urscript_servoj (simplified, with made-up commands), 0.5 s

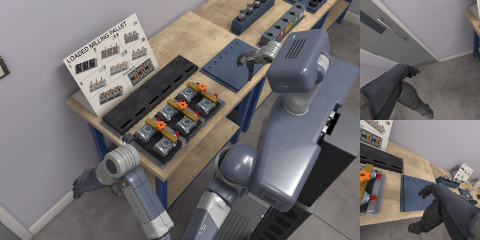R joints 106 52 -74 138 40 -102 43, 315 -383 161, 1 0 -100, 80 -59 1, 80, tips 15 -1 124, 24 94 125, 6 94 126, -10 40 66, -21 39 59. L joints 86 86 -60 107 71 -98 31, 403 438 272, -13 7 -99, -93 -35 10, 96, tips 15 12 123, 21 -106 124, 4 -106 125, -13 -107 122, -28 -104 102. Torso joints 615. Base. Camera -4 662 1215, 31 -50 -81, -83 -56 3
right: servoj([1.8519, 0.9042, -1.3000, 2.4151, 0.6976, -1.7815, 0.7580])
right: rq_move(42)
right: set_thumb([0.015, -0.001, 0.124])
right: set_index([0.024, 0.094, 0.125])
right: set_middle([0.006, 0.094, 0.126])
right: set_ring([-0.010, 0.040, 0.066])
right: set_little([-0.021, 0.039, 0.059])
left: servoj([1.5091, 1.5079, -1.0439, 1.8599, 1.2447, -1.7073, 0.5329])
left: rq_move(0)
left: set_thumb([0.015, 0.012, 0.123])
left: set_index([0.021, -0.106, 0.124])
left: set_middle([0.004, -0.106, 0.125])
left: set_ring([-0.013, -0.107, 0.122])
left: set_little([-0.028, -0.104, 0.102])
set_torso([0.615])
set_base([0.000, 0.000, 0.0000])

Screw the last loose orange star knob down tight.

right: servoj([1.8534, 0.7091, -1.1491, 2.4074, 0.6400, -1.8708, 0.4988])
right: rq_move(40)
right: set_ring([-0.010, 0.041, 0.066])
left: servoj([1.5095, 1.5090, -1.0421, 1.8598, 1.2465, -1.7084, 0.5326])
set_torso([0.614])
set_base([0.000, 0.000, 0.0003])
